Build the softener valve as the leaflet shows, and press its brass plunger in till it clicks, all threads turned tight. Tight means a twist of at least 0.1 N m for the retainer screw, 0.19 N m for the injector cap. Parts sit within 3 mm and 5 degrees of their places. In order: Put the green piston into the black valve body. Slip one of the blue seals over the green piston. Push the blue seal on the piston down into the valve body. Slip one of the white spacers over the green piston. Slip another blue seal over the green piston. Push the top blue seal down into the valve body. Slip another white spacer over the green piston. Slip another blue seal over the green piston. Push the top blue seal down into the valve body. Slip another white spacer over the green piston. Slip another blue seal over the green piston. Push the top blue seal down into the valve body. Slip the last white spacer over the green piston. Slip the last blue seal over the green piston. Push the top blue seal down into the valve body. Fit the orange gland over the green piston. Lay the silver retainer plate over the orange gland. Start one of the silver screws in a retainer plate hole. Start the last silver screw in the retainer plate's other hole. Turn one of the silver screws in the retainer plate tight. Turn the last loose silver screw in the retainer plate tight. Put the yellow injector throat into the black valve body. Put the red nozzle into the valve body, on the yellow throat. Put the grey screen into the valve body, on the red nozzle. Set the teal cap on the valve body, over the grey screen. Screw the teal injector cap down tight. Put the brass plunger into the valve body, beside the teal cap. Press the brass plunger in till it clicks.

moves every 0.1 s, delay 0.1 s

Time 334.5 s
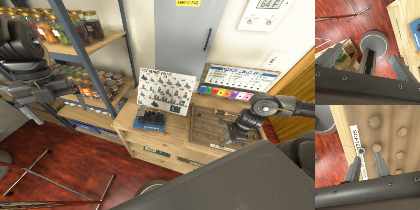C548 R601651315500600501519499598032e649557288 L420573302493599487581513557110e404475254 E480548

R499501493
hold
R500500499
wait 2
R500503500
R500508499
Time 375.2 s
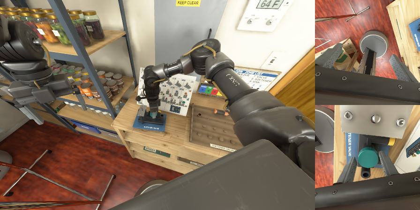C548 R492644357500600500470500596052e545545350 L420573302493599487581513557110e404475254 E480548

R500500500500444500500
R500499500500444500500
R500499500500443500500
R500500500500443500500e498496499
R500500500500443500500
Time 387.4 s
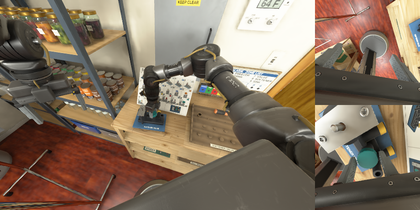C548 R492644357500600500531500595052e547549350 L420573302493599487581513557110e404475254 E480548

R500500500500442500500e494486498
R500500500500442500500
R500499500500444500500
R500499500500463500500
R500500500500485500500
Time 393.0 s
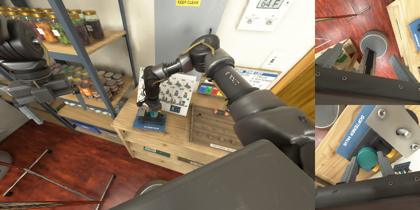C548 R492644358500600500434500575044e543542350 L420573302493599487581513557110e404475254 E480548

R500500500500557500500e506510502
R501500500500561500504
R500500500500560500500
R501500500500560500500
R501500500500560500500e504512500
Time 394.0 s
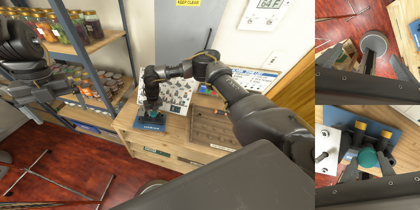C548 R492644357500600500595500530045e548554351 L420573302493599487581513557110e404475254 E480548

hold
hold
R500500500500500500504
R500500500500500500510
R500500500500500500508
hold
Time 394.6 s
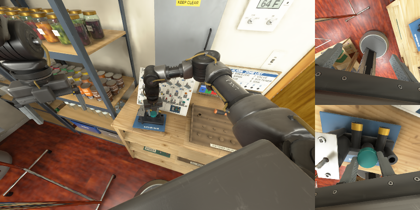C548 R492644357500600500597500523047e548554351 L420573302493599487581513557110e404475254 E480548

hold
R500500499500490500500
R500500499500468500500
R500500500500450500500
R500500500500443500500e497487500
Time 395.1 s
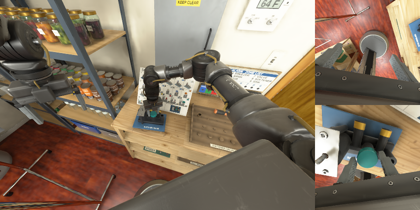C548 R492645357500600500591500542052e548553351 L420573302493599487581513557110e404475254 E480548

R500500500500441500500
R500499500500441500500
R500499500500442500500e496488499
R500500500500441500500
R500500500500442500500e494485498
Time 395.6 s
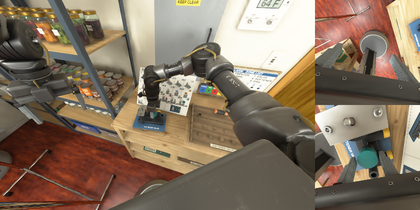C548 R492644357500600500510500599052e546547350 L420573302493599487581513557110e404475254 E480548

R500500499500441500500
R500499500500452500500
R500499500500475500500
R500500500500492500500
hold
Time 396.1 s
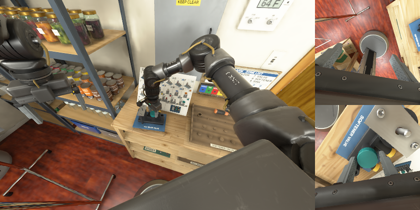C548 R492644358500600500432500574052e544542350 L420573302493599487581513557110e404475254 E480548

R500500500500500500493
hold
hold
R500500500500501500493
R500500500500500500493
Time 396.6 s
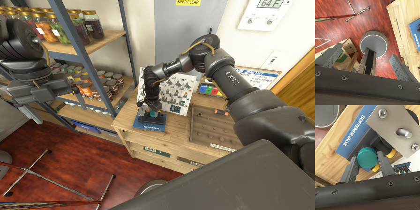C548 R492644357500600500431500573045e544542349 L420573302493599487581513557110e404475254 E480548

hold
R500500500500511500493
R500500500500533500504
R500500500500551500500e506509502
R500500500500559500500
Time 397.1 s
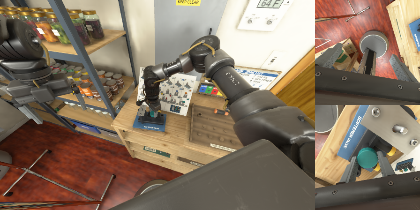C548 R492644357500600500446500584044e544543350 L420573302493599487581513557110e404475254 E480548

R500500500500560500504
R500500500500559500500
R500500500500561500500e504510501
R500500500500560500500
R500500500500560500500
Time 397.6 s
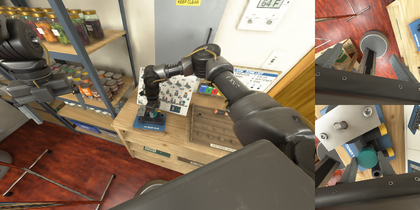C548 R492644357500600500545500589045e547549350 L420573302493599487581513557110e404475254 E480548

R500501499500559500500
R500501499500550500500e501505500
R500500500500528500500
R500500500
hold
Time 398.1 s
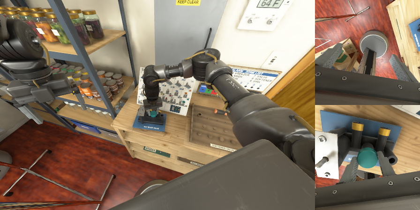C548 R492644357500600500597500524044e548553351 L420572302493599487581513557110e404475254 E480548

R500500500500500500504
hold
R500500500500502500500
R500500500500503500500
R500500500500504500500
R500500500500505500500
hold
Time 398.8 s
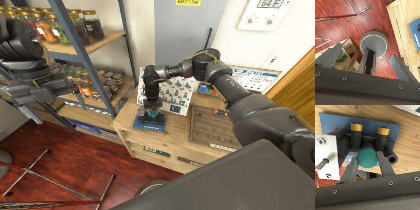C548 R492644357500600500598500521044e548553351 L420572302493599487581513557110e404474254 E480548

R500500500500504500500
hold
hold
R500500500500502500510
hold
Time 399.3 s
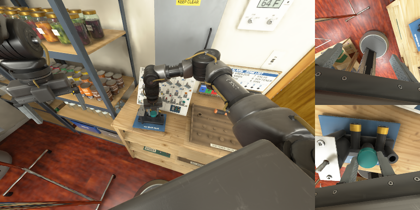C548 R492644357500600500599500517043e548553351 L420572302493599487581513557110e404474254 E480548

hold
hold
hold
R500497499500499500500
R500493499500498500500
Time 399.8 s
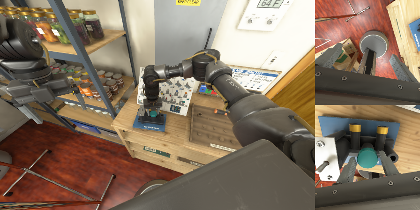C548 R492644358500600500599500516053e548553351 L420572302493599487581513557110e404474254 E480548

R500489500500496500500
R500486500500493500500e502485501
R502481499500489500500e501475499
R506477499500486500500
R517481497500483500500
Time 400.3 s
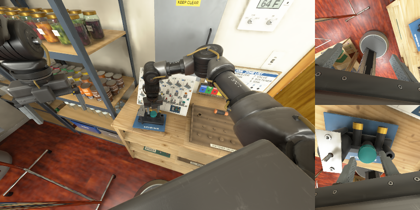C548 R492638357500600500597500526053e548547350 L420573302493599487581513557110e404475254 E480548

R528488496500482500500
R535497496500481500500
R536501496500481500480
R535502496499481500500
R535502495499482500500e533495497
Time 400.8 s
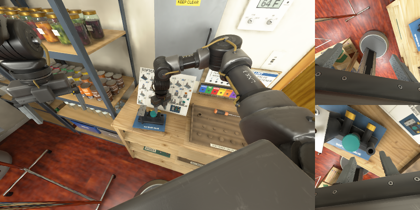C548 R506633356500600501583500555053e562541351 L420573302493599487581513557110e404475254 E480548

R540502494500486499500
R547503494500491499500
R553504495500496500500
R555504495
R556504495
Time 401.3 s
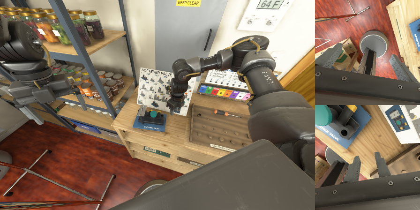C548 R528635353500600500569500572033e584541348 L420573302494599487581512557110e404475254 E480548

R556505495e552503478
R555505496e550503475
R556505496e548505472
R556505496e548506469
R556506496
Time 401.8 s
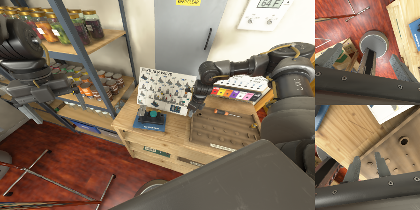C548 R557637351500600500569500572033e611543336 L420573302494599487582512557110e404475254 E480548

R556506497
R556506497
R555505496
R555505496
R556505496
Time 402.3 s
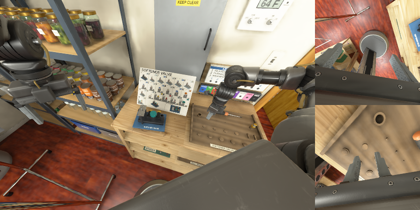C548 R586640349499600500569500572033e632549317 L420573302493599487581513557110e404475254 E480548

R555506496
R555506496
R555506496
R555505497
R555505497
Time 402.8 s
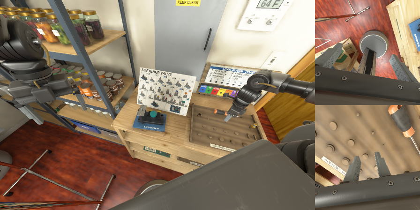C548 R615643347499600500570501572033e644554299 L420573302493599487581513557110e404475254 E480548

R556505497
R555506496
R553506497
R550505497
R545504497
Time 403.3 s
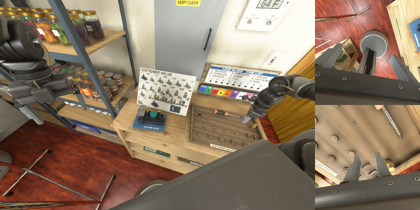C548 R644646346499600500570501572033e648556290 L420573302493599487581513557110e404475254 E480548

R539503498
R531503499
R524502499
R516501499
R510500499
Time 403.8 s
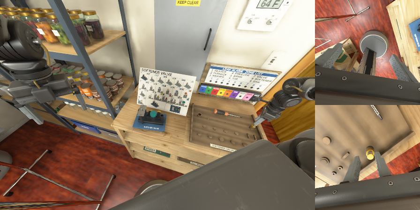C548 R663648345499600500569500572033e648556291 L420573302493599487581513557110e404475254 E480548

R505500500
hold
hold
hold
R499505499
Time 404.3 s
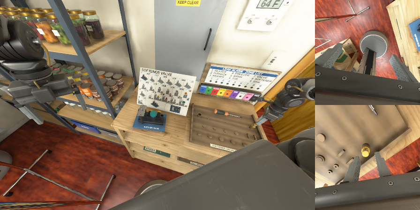C548 R666648345500600500570500572033e647556292 L420573302493599487581513557110e404475254 E480548

R498511499
R497517498
R498521499
R499520499
R499516500
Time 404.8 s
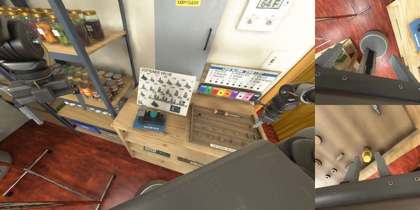C548 R665656344500600500570500572033e647556293 L420573302493599487581513557110e404475254 E480548

R500510500
R500506500
R500503500
hold
hold
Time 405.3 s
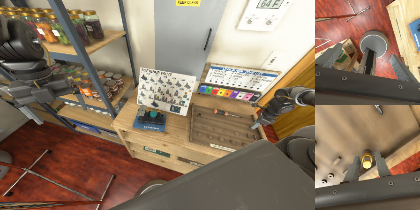C548 R665660344500600500570500572033e645557296 L420573302493599487581513557110e404475254 E480548

hold
R500499500500500500466
hold
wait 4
R499498500
R499494500
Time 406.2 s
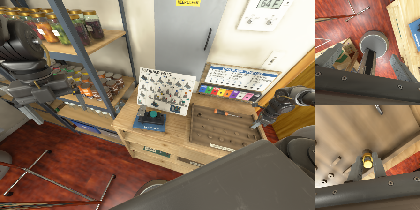C548 R665660344500600500570500572023e645557296 L420573302493599487581513557110e404475254 E480548

R499487500
R499478500
R491472500500498500500
R477468500500496500500
R462471502500494500500
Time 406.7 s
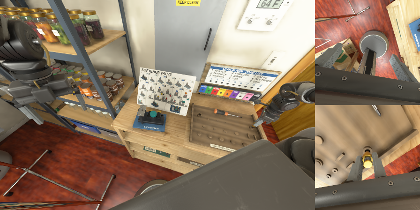C548 R664652344500600500569500572023e647556291 L420573302493599487581513557110e404475254 E480548

R451480503500494500500
R446489504499494500500
R443494504499493501500
R443496504500493501500
R443497504500494501500
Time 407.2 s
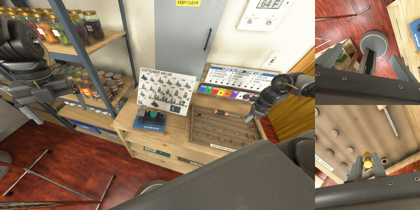C548 R640643346501600500561500580023e648555289 L420573302493599487581513557110e404475254 E480548

R443496504500494501500
R444496503500494501500
R443496503500493500500
R443496504499493500500
R443496504499494501500
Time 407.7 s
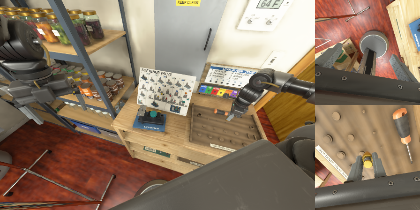C548 R611641348500600501551499586023e643554300 L420573302493599487581513557110e404475254 E480548

R444496504500494501500e476494536 Le500501500
R444496503500494500500e473492538
R444495504500494500500e469491539
R444496503500493500500e464490539
R444496504500493501500e459485538
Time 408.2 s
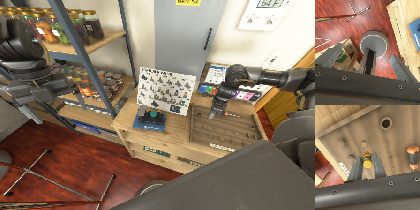C548 R581638349500600500541500591023e630550320 L420572302493599487581513557110e404474254 E480548

R444496504500494501500e457483536
R445496503500494500500e453489534
R444495503500494500500e452492531
R444496504500494500500e451494528
R444496504500493501500e450495524
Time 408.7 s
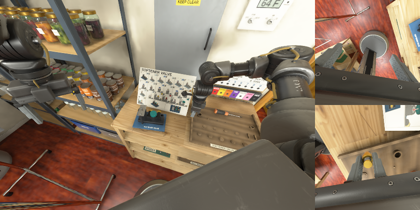C548 R552636351500600500531499595023e606544338 L420572302493599487581513557110e404475254 E480548

R447496504500494501500
R450497504500494500500
R455498504500495500500e457496513
R461499503500496501500e460490508
R466499503500496501500e464488505
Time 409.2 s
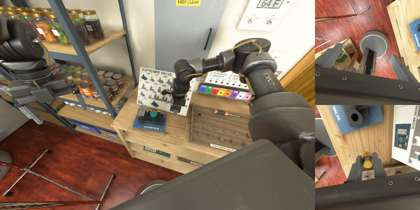C548 R526635353500600500520500598023e581543348 L420573302493599487581513557110e404475254 E480548

R472499503500496500500e471495504
R478499503e478500503
R482501502500498500500e482501502
R484501502
R486503502
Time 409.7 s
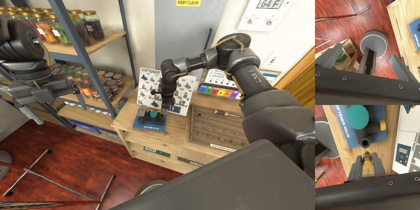C548 R512636355500600500515500599023e566540350 L420573302493599487581513557110e404475254 E480548

R489507501
R493508501
R497507500
R500504500
hold
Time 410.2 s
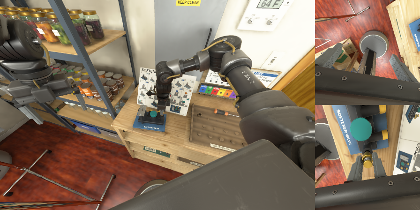C548 R507639355500600500514500599023e561543351 L420573302493599487581513557110e404475254 E480548

hold
hold
R500500500502500500500
R500500500503500500500
hold
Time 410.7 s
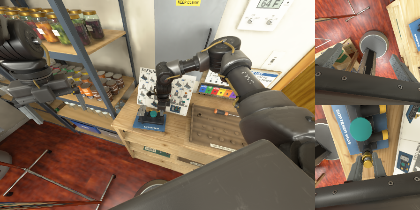C548 R507639355500600501514499599023e561543351 L420573302493599487581513557110e404475254 E480548

R500499499502500500500
hold
hold
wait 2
R500501500
R500502500
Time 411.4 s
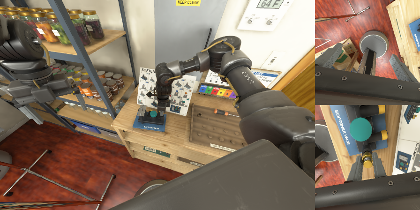C548 R507639355500600504514496599023e561543351 L420573302493599487581513557110e404475254 E480548

R500504499
R500505499
R500505500
R500505500
R500505500
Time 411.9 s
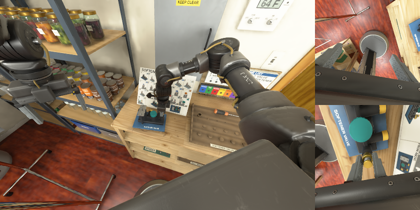C548 R507641355500600504514496599023e561544351 L420573302493599487581513557110e404475254 E480548

R500505500
R500505500
R500505499
R500504499
hold
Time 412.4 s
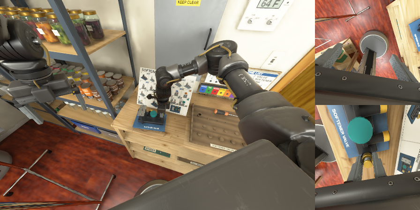C548 R507644355500600504514496599023e560546351 L420573302493599487581513557110e404475254 E480548

R500501500
hold
hold
R500501500500500500510
hold
hold
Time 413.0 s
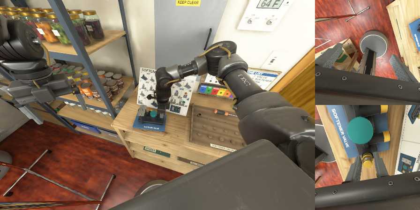C548 R507644355500600504514496599033e560547351 L420573302493599487581513557110e404475254 E480548

hold
R500498499
R500494499499500500500
R500488500498500500500
R501482501497500500500
R501482500
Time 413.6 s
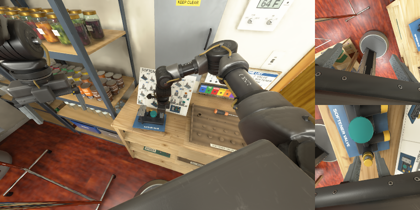C548 R507642355500600503514497599033e561545351 L420573302493599487581513557110e404475254 E480548

R501486500498500499500
R500492500
hold
hold
R500500500500500500467
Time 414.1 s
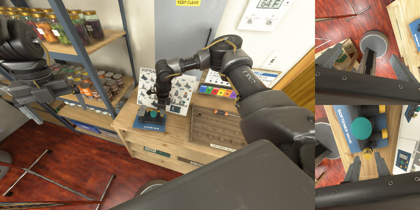C548 R507636355501600500514500599033e561542351 L420573302493599487581513557110e404475254 E480548

hold
hold
hold
hold
hold
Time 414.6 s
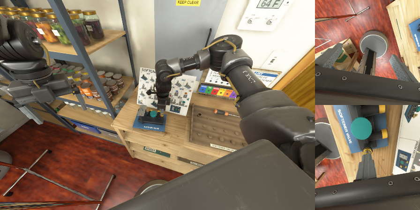C548 R507636355501600500514500599000e561542351 L420573302493599487581513557110e404475254 E480548

hold
R500503500
R500506499e498500500
R500509499
R500509500
R500513500
